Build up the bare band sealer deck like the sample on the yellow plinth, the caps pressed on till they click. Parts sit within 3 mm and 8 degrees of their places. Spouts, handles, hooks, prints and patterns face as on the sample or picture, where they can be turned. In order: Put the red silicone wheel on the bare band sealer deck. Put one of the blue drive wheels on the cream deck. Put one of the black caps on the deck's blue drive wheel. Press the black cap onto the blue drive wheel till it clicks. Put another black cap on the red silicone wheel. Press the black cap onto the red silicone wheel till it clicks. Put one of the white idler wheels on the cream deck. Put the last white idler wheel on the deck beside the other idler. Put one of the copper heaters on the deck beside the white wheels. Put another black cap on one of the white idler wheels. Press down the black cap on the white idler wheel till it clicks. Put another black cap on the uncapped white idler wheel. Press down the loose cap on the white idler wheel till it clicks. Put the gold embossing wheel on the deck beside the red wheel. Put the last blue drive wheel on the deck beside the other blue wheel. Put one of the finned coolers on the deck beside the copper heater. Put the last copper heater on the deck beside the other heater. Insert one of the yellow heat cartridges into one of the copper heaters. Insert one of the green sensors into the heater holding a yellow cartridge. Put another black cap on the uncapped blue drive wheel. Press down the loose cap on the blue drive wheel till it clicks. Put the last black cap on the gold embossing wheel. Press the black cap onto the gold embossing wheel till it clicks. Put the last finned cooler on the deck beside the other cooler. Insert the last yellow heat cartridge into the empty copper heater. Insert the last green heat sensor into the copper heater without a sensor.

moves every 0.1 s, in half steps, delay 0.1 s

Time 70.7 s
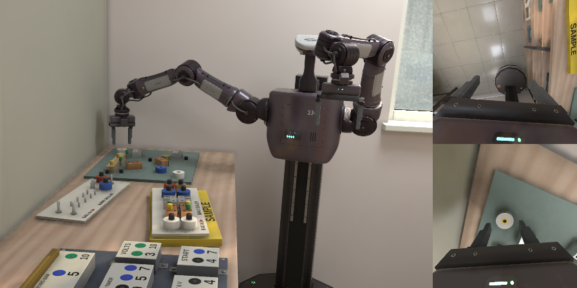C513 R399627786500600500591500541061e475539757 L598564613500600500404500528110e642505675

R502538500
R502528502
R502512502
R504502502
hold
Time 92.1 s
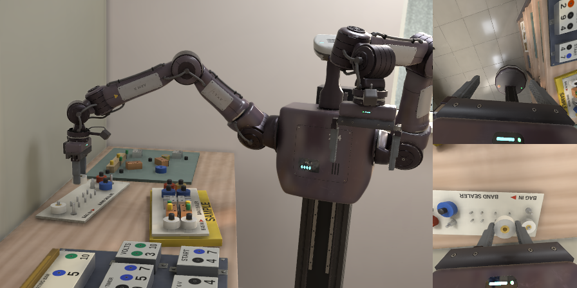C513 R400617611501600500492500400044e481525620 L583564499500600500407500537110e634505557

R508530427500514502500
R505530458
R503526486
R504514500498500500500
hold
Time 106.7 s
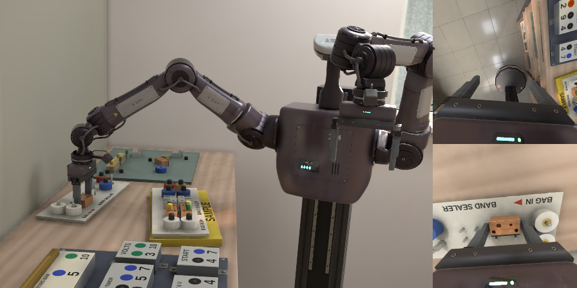C513 R402636615500600500484500401070e477530620 L583564499500600500407500537110e634505557

hold
hold
hold
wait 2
R502486502
R502472502
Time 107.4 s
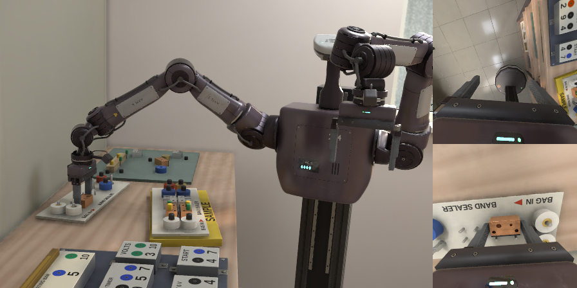C513 R402636615500600500484500401069e477530620 L583564499500600500407500537110e634505557

R504456500
R504444504
R505438522
R509440548500502500463
R512456573500506500500
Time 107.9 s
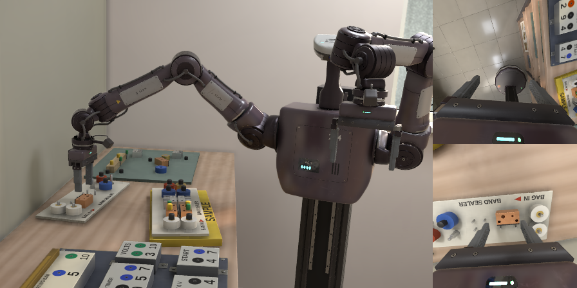C513 R402622619500600500484500401069e481525622 L583564499500600500407500537110e634505557

R516474591500508500500
R516488599500508500500
R516494603500508500500
R516498603502508500500
R516500601502508500500e494508528
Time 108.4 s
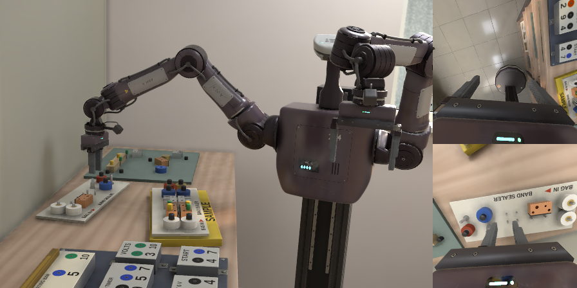C513 R405617644500600499476499403032e484520632 L583564499500600500407500537110e634505557

R516498601500508500500e492510533
R516496603500510500500
R516498603500510500500
R516498601500508500500
R516498601502508500500
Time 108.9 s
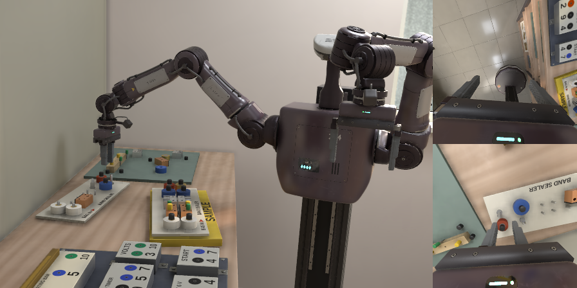C513 R409618672500600499468499405032e484522642 L583564499500600500407500537110e634505557

R516500603502508500500
R516502601500508500500
R516506599500508500500
R515516589500508500500
R512524573
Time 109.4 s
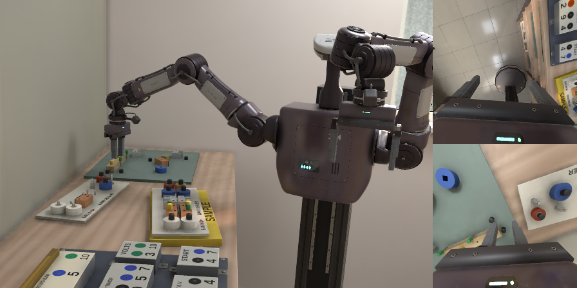C513 R413619700500600499461500408032e483528656 L583564499500600500407500537110e634505557

R509526546502502502500
R505522522
R504510508
hold
hold
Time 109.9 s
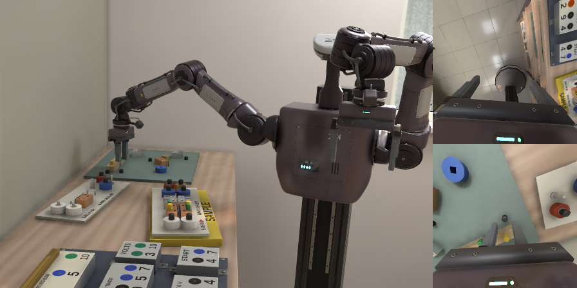C513 R414624709500600500460500409032e482533663 L583564499500600500407500537110e634505557

hold
R502510502
R502524502
R502538500
R502546500
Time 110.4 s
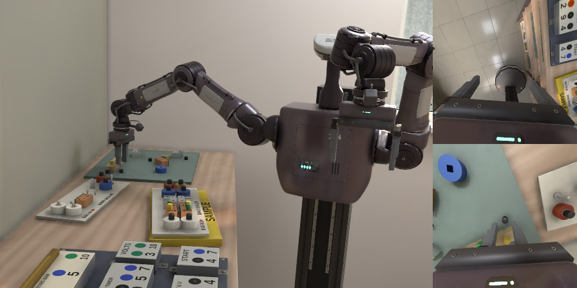C513 R414628709500600500460500409032e481535663 L583564499500600500407500537110e634505557

R502540500
R502528502
R502512502500500500500
hold
R504498500
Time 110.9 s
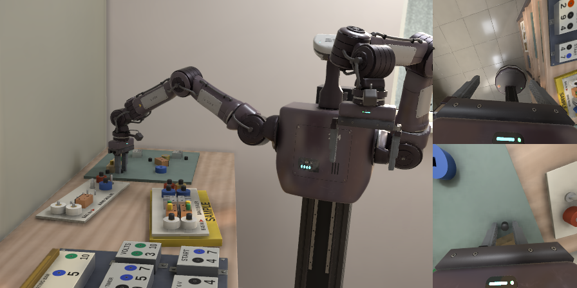C513 R414636709500600500460500409032e479539664 L583564499500600500407500537110e634505557

R504500500500500500496
hold
R502498502
hold
R502498500500500500496
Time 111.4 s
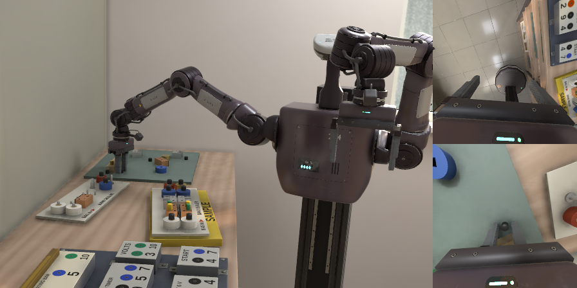C513 R414636709500600500460500409028e479539664 L583564499500600500407500537110e634505557

hold
R502498500500500500496
hold
R504498502500500500496
hold
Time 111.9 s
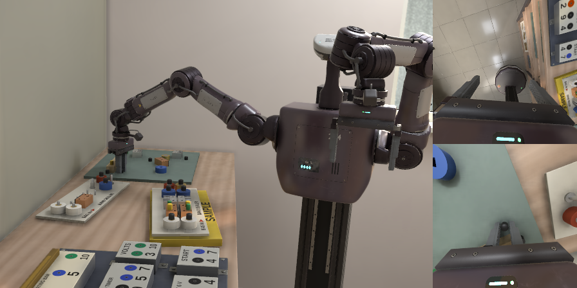C513 R414636709501600500460500409016e479539664 L583564499500600500407500537110e634505557

R502498502500500502496
hold
R502498500500500500496
hold
hold
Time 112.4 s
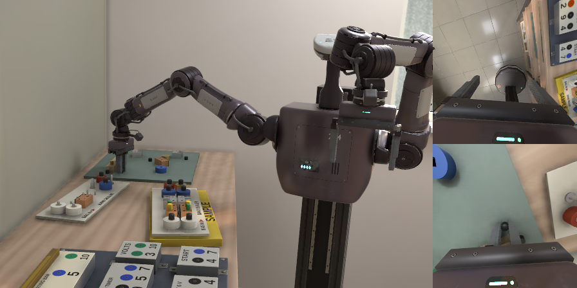C513 R414636709500600500460500409016e479539664 L583564499500600500407500537110e634505557

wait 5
R502486502
R502472502
R502456500
R504442498
R499436484498502500500
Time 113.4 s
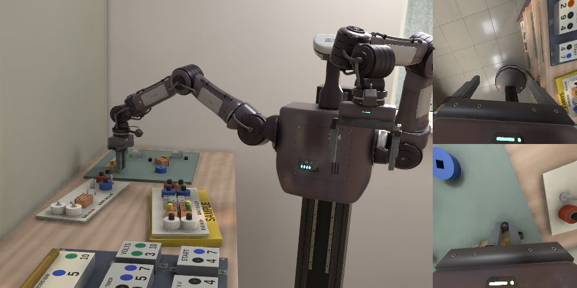C513 R413631709500600500460500409016e480537663 L583564499500600500407500537110e634505557

R494438464498508500500
R488452437500518500500
R483470411500528500500
R478486399500534500500
R478494399500536500500
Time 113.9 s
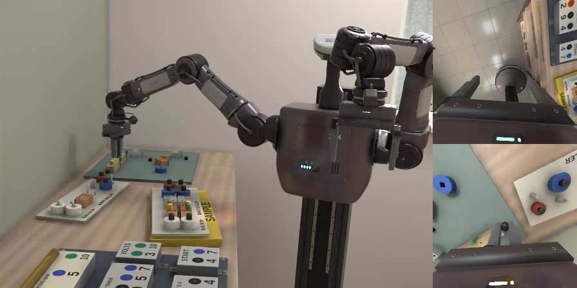C513 R411618695500600500448500415016e484527656 L583564499500600500407500537110e634505557

R480498401500536500500
R480498403498536500500
R480496403498536500500e492498464
R480496401500536500500
R478498399500536500500
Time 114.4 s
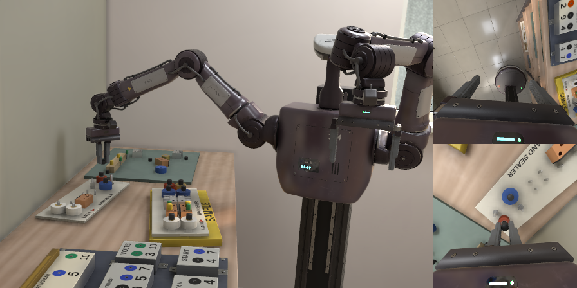C513 R404617667500600500422500438016e483523645 L583564499500600500407500537110e634505557

R478498399500536500500
R480498403500536500500
R480498403498536500500
R480498401498536500500
R480498401500536502500
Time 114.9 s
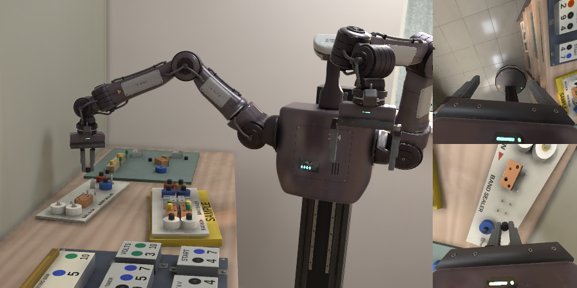C513 R398617639501600500405501468016e480525637 L583564499500600500407500537110e634505557

R480498401500536502500
R478498401500536500500
R478502401500536500500
R480508405498532500500
R485522417498524500500
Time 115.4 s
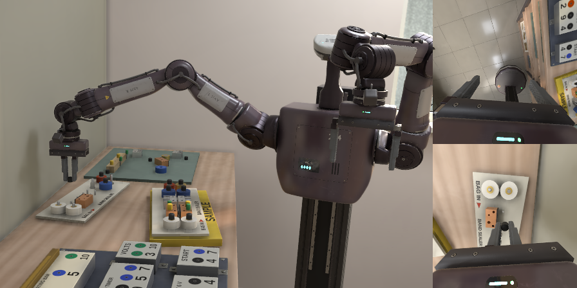C513 R391618611500600501400500502016e475532625 L583564499500600500407500537110e634505557

R488532435500516500500
R494532464
R499526488
R502512500498500502500
hold
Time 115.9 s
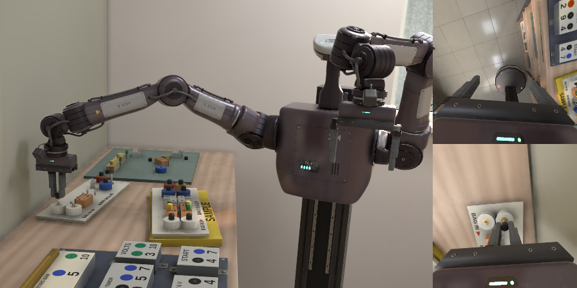C513 R388626596501600500401501515016e471542617 L583564499500600500407500537110e634505557

hold
R504498502
R504500502
R506502502
R506506502
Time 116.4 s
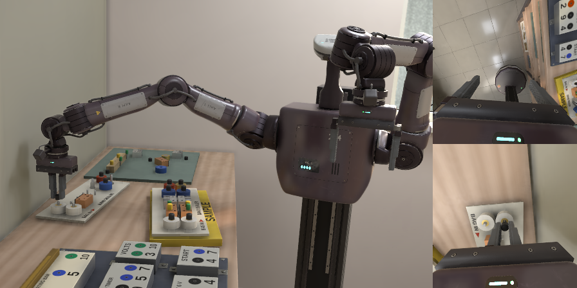C513 R388626596500600500401500515016e471542617 L583564499500600500407500537110e634505557

R504506502
R504506502
R504508502
R504512502
hold
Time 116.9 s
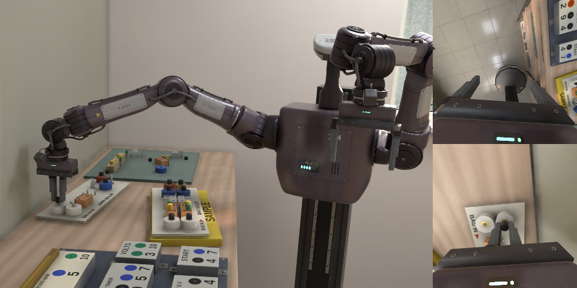C513 R388629596500600500401500515016e470543617 L583564499500600500407500537110e634505557

R504500502
hold
hold
R504498502500500500510
hold
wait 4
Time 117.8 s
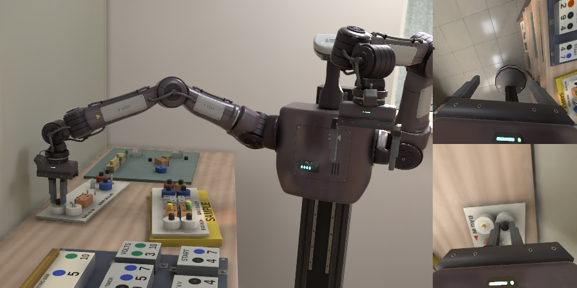C513 R388630597500600500401500515026e470544618 L583564499500600500407500537110e634505557

R504492502
R504484502
R504478500
R504478502
R502482502
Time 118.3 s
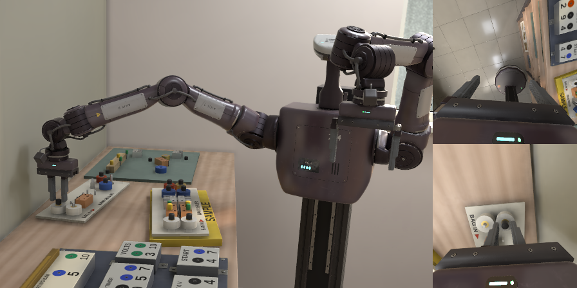C513 R388628597500600500401500515026e471542618 L583564499500600500407500537110e634505557

hold
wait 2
R504498502500500500474
hold
R504496502
hold
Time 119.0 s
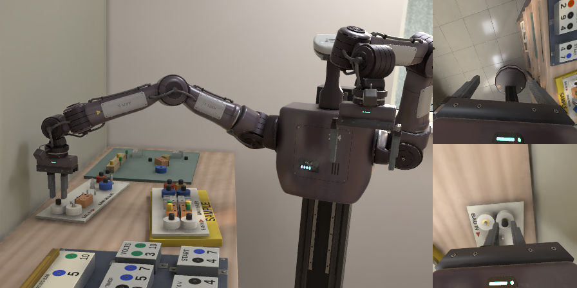C513 R388626597500600500401500515026e471542617 L583564499500600500407500537110e634505557

hold
hold
hold
hold
R504502502
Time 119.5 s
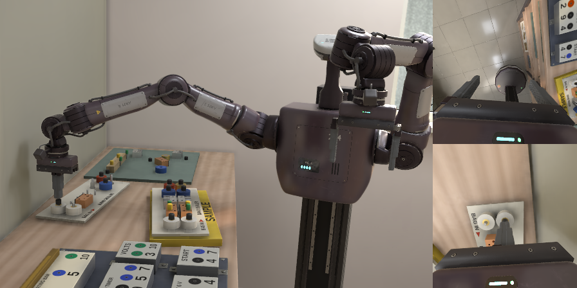C513 R388626597500600500401500515000e471542617 L583564499500600500407500537110e634505557

R504508502
R504516502
R502524502
R504538502
R504552502
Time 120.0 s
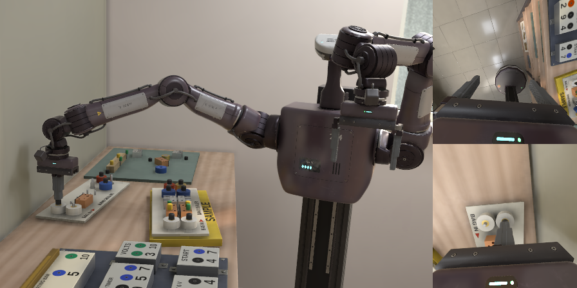C513 R388627597499600500401499515000e470543617 L584564500500600500407500537110e634505557

R502546504
R502524504
R502512504
hold
R504510502
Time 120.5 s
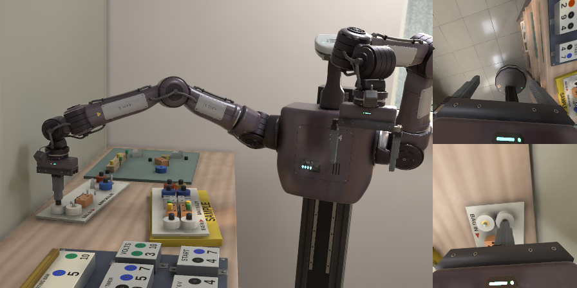C513 R388627597500600500401500515000e470544617 L583564499500600500407500537110e633506557

hold
hold
R504498502
R504486506500500500532
R507464524
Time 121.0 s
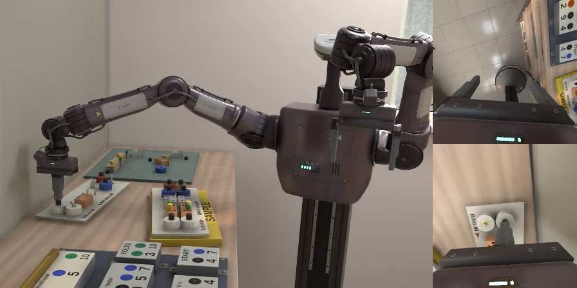C513 R388627597500600500401500515000e470543617 L583564499500600500407500537110e633505557

R511446549
R515454577
R516474595
R516490603
R516496603e511480543
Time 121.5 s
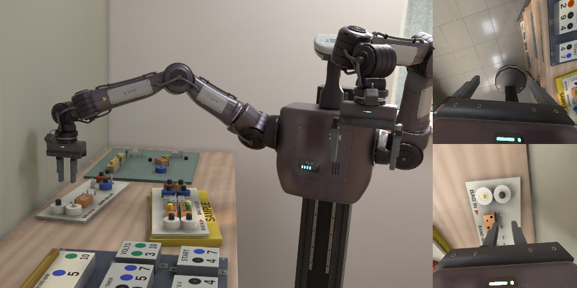C513 R390618615500600500401500515032e474534626 L583564499500600500407500537110e634505557

R516498605e511484541
R516496605e508490540
R516498603
R516498603
R514498603
